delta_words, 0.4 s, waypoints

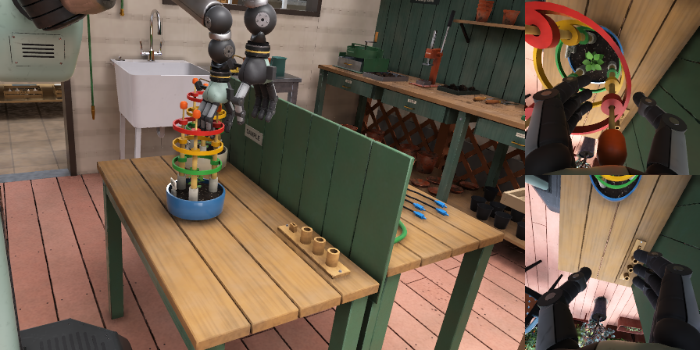R -1 280 1081, 0 100 0, 62 0 79, 62, tips 0 -41 145, 23 39 147, 0 39 147, -23 39 147. L -101 379 1264, 0 100 0, 67 0 74, 61, tips 0 40 145, 23 -39 147, 0 -38 147, -23 -39 147. Base. Camera 1363, 4 38 93, 100 -10 0

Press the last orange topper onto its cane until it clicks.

R right 0 close 1t500500500i500500500m500500500r500500500 L left 1 down 18 open 1t500501500i500500500m500500500r500500500 B500500500
